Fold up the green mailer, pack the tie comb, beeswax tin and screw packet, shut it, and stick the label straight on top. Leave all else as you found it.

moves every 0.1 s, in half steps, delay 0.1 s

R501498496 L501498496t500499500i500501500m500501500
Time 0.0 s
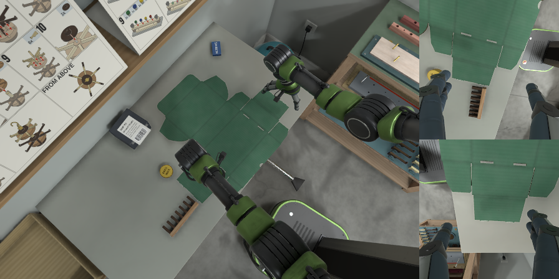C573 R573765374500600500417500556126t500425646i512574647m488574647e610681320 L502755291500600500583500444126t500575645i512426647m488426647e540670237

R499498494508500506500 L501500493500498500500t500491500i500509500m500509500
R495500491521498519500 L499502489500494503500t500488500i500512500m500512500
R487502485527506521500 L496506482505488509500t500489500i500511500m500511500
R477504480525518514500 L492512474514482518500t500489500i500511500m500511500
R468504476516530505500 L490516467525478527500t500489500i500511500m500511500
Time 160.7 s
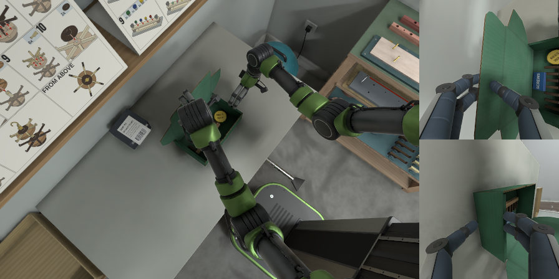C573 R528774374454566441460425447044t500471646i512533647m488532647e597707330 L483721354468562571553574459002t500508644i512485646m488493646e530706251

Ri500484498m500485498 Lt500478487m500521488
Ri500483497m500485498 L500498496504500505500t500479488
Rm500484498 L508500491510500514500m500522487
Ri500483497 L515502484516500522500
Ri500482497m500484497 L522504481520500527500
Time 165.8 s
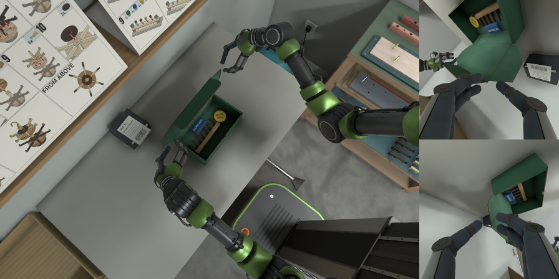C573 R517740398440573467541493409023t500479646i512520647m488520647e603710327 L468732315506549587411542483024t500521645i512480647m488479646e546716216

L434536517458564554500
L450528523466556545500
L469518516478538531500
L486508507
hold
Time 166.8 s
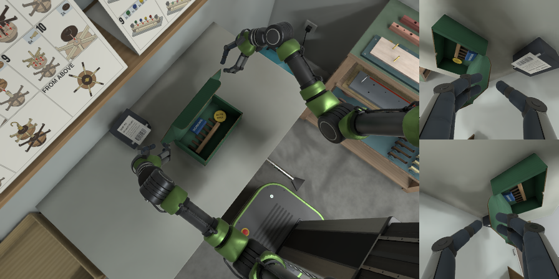C573 R517740398440573467541493409023t500479646i512520647m488520647e603710327 L455740317516574565402507516024t500521645i512480647m488479646e532713227

R463510450t500503500i500497500m500497500 L535510546m500505500
R461510446t500506498i500495499m500495499 L535510549t500498499i500502499m500502499
R469508459t500514494i500488496m500489496 L528508537t500492497i500506498m500506498
Rt500501500i500499500m500499500 L518504521t500499500i500502500m500501500
R493500488500500500500t500506498i500495498m500495498 Lt500496499i500504499m500504499
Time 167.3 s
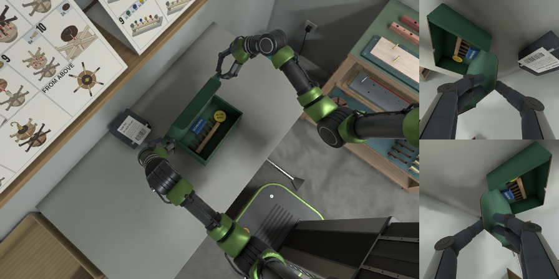C573 R511742391441574467541493409008t500488643i512513645m488513645e602711324 L460741325516574565402507516012t500515644i512486646m488485646e533713228

Rt500502499i500499500m500497499 Lt500496499i500503499m500504499
Rt500505499 Li500504499
Rt500503500m500497500 Lt500498500i500502500m500502500
Rt500502500i500500501 Lt500500501i500500501
Ri500501501m500498500 Lt500501501i500498501m500501501
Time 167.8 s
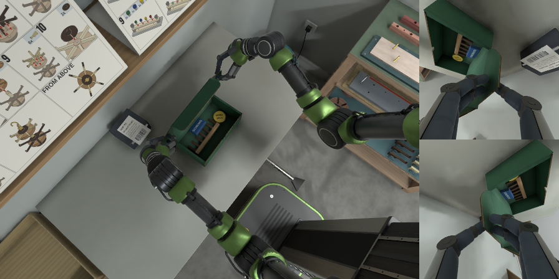C573 R510742390441574467541493409004t500489643i512509644m488512645e602711323 L461742326516574566402507516006t500512644i512491645m488487646e533713229

Rt500504499i500499500m500496499 Lt500498499i500501500m500503499
Rt500505498i500497499m500495499 Lt500493497i500504498m500505498
Rt500506498m500494499 Li500505498m500506498
Rt500506498i500497499m500494498 Lt500493497i500504498m500506498
R505500492498508499500m500493498 L508498495499492497500t500494498m500507498
R514502483493522500500t500506498 L518500490502478494500
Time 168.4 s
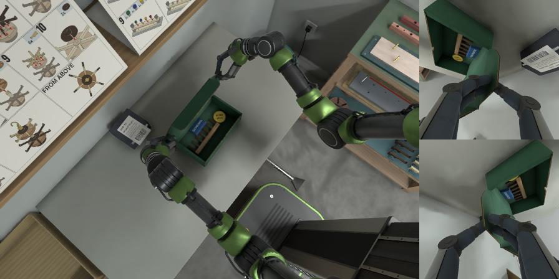C573 R510742390441573467541493409001t500490643i512506644m488512645e602711323 L461742326516574566402507516001t500510643i512495644m488488645e533713229

R520502472488536500500i500499500 L531500484502464489500i500501500
R525502464486544500500 L539502484506456487500
R523504460485548502500i500499500 L543502485507452485500i500501500
R520504458485550502500m500492498 L544504490507450485500t500494498m500507498
R515504458485550502500 L543504496507450485500i500501500
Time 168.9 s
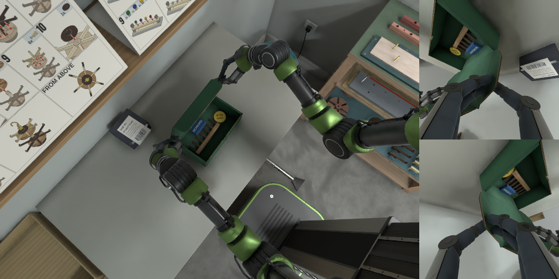C573 R513742385434571477519486403001t500490643i512505644m488511646e607713316 L466742323505572570401514493001t500510644i512496643m488489645e539715225

R511504457483550504500t500507498i500499500 L542504501507450485500
R506506457483550504500 L542504505507450485500t500493498i500502500
R501506458482550505500i500498499 L540504509508450484500
R495504459482550505500i500497499m500493497 L536504514510450485500i500503499
R492504461480548506500 L534504517511452483500i500505498
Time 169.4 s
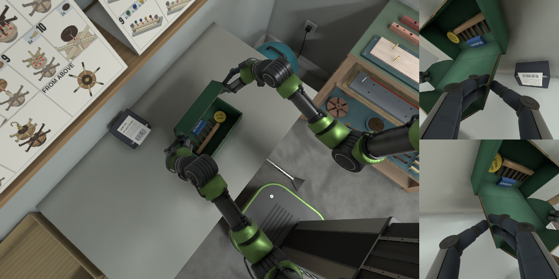C573 R515743378427568492488476404000t500492643i512506644m488510646e613715306 L473743324489569572410524463000t500509644i512494645m488491645e545716221

R489504465478546505500 L530504519512454481500
R487504468475546505500i500495498 L528504520512454477500i500506497m500503499
R496510469477538507500 L530510512511462479500
R511518469483524508500 L535520497510476485500i500508496
R528530468491510506500 L541532481509492494500
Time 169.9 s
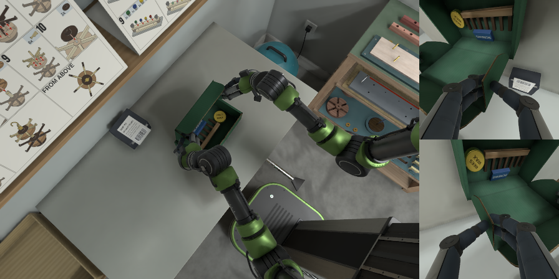C573 R514743372424565504463462415000t500492643i512507645m488509646e615716302 L478743327476565572428538441000t500509644i512492646m488492645e545715222

R539542468498496506500 L544542469507504500500
R544550469503490507500 L543552466507512504500
R543558473505486508500i500493497m500494498 L540558467506516506500t500496499i500510495
R539562475505484508500 L537564469506516506500
R535566479505484508500 L532570473507516504500
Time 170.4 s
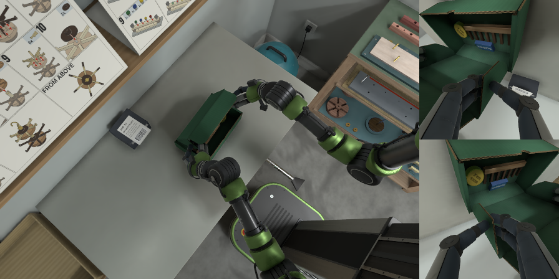C573 R521751367421562502466460415000t500492643i512508646m488509646e623716296 L485751321477561575426540445000t500508643i512492646m488491645e550716214

R531570482502486508500t500504499i500491496 L527572477507516504500
R524572485502486508500 L522576481506514502500
R519562489500490507500 L517566485504512500500
R512542493 L511546490
Lt500498499i500511494
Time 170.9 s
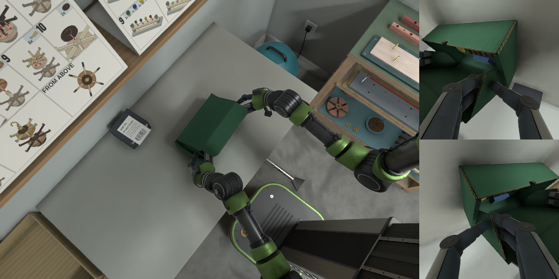C573 R525763364418557496476460411000t500492643i512508646m488509646e628716291 L490763317482557580421540454000t500508643i512492646m488491646e554716206

hold
hold
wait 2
L501498498500500500500
Ri500491495m500495498
hold
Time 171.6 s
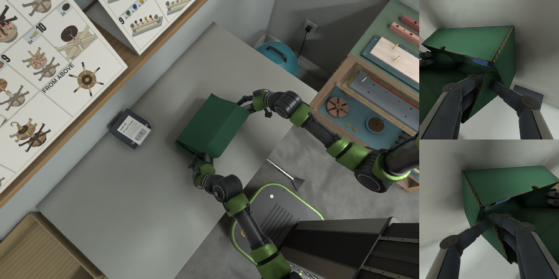C573 R526765364418557496477460411000t500492643i512508646m488509646e628715290 L490765317482556581420540455000t500509643i512493645m488491646e555716205

hold
L501498498500500500500
hold
hold
Lt500498500
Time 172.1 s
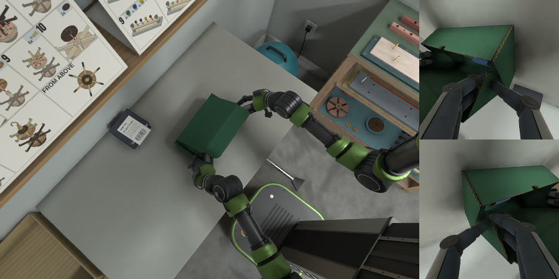C573 R526765364418557496477460411000t500492643i512508646m488509646e629715290 L490765317482556581420539455000t500509643i512493645m488491646e555716204

Rt500503499i500493496m500496499 Li500507496m500502499
Rt500501500i500498499m500499500 Lt500499500i500502499m500501500
Rt500499500i500501500m500501500 Lt500501500i500499500m500499500
Rt500497500i500502500m500502500 Lt500503500i500498500m500498500
Rt500496500i500503500m500503500 Lt500504500i500497500m500496500
Rt500495500i500505500m500505500 Lt500505501i500495500m500494500
Rt500490501i500509500m500508500 Lt500510501i500491500m500492500
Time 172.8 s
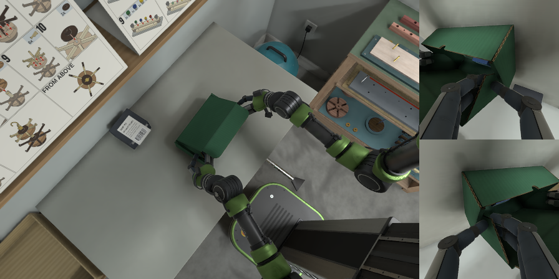C573 R526765364418557496477460411004t500489644i512510646m488511646e629715290 L490765317482556581420539455005t500512643i512490645m488489646e555716204

R501498498 Lt500509502i500492501
Rt500494501 Lt500505502i500494501
Rt500496502 Lm500498501
R504500498498498499500t500496502i500502501 L504500498
R513498494493490496500t500496502 L509502497498500496500m500499500
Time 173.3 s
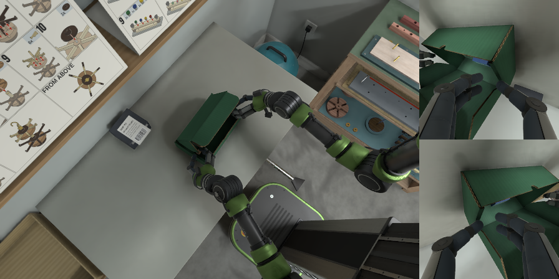C573 R526765364418557496477460411020t500481645i512519646m488519646e629715290 L490765317482556581420540455023t500521645i512481646m488481647e555716204

R526496488488484490500t500495501 L517502492497500493500i500499500
R543494480479480484500t500496501 L527498484494502487500
R557492477472482480500t500496501 L535496475493504481500
R572488491471484479500t500498501 L543492466490508475500
R579488510472488480500t500499500m500501500 L544490454489512469500
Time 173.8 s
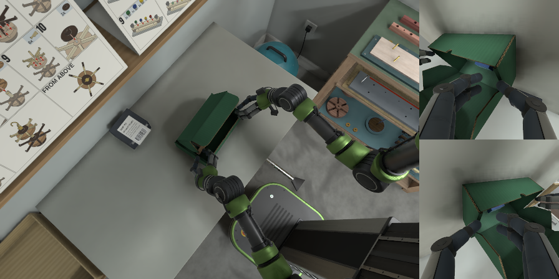C573 R532765361424562482482452414026t500477646i512520647m488519646e628716290 L494765314487560579422544454024t500521646i512480646m488480646e556715203

R560488517481492485500t500502499 L527490436490512467500
R536492514 L511490427491510470500
L501492439494506480500
Rt500501500 L499494461
hold
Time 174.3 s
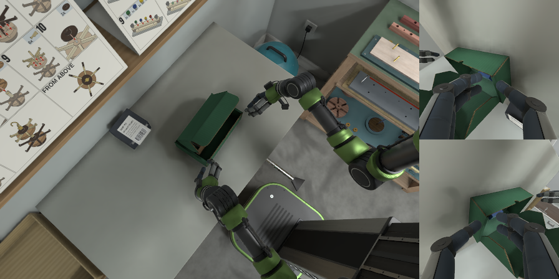C573 R541763363429565472481445419025t500478645i512520647m488520646e625716292 L498763303503565576429554456024t500521646i512480646m488480646e560715200

hold
hold
hold
R490508512481496488500t500495500i500505499m500505500 L469464504504500491500t500505500i500495500m500495500
R477518525464494475500t500492500i500508499m500508500 L437426509509500482500t500514500i500487500m500486500
R465522537450492463500i500507500 L413390518512508477500t500517500i500483500m500483500
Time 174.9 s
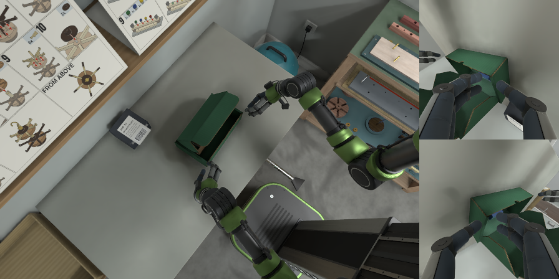C573 R541764363430566471481444419026t500478646i512521647m488521646e624716293 L497763302504565576429556456025t500522646i512479646m488479646e561715200

R461524539446492458500 L408378524512518477500
R464516534454492461500 L421380530509528482500
R472510525463494465500 L441392533505536489500m500497500
R479506515472496470500 L462412533500538493500
R483504508478496474500 L478430534497538498500
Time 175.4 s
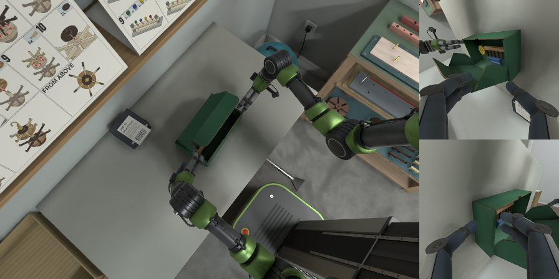C573 R535768370448567447469428438040t500471646i512528647m488528646e608713317 L482742307521559578434567467058t500538646i512463646m488463646e548716215

R488502504485498483500 L490448534496534500500
L496462536494532501500
L501470539494530501500
L506474542492532502500
L513476551491536503500
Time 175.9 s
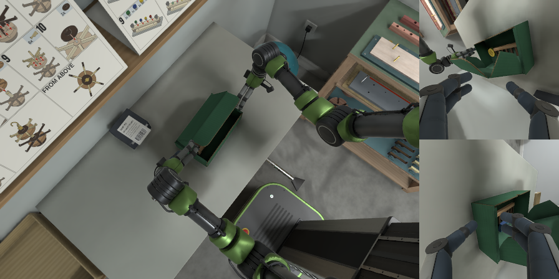C573 R533769371456567440461426445040t500471646i512528647m488528646e601710325 L480732314538561570428567481059t500539646i512462646m488463646e534714226

L521476563487546506500
L536480585482558505500
L552482604477570507500
L566490616475580505500
L578496616475582505500
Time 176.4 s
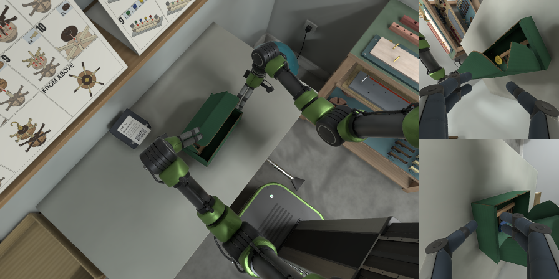C573 R533769371457567440461426445040t500471646i512528647m488528646e601710325 L484728326556567549423564499059t500539646i512462646m488463646e524708241

L578514597478574505500
L568526575483562504500
L546526544489540502500
L525516521
hold
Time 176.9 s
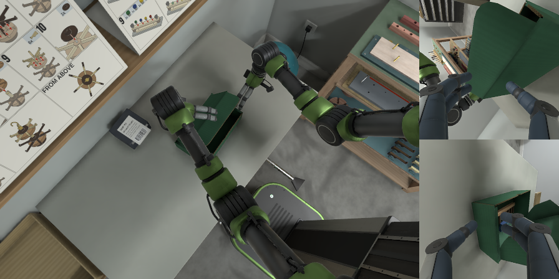C573 R533769371457567440461426445040t500471646i512528647m488528646e601710325 L498731344567573509427564525059t500539646i512462646m488463646e519696262

hold
hold
hold
R499512497 L506506494502502504500
R499522494 L510512492503504509500
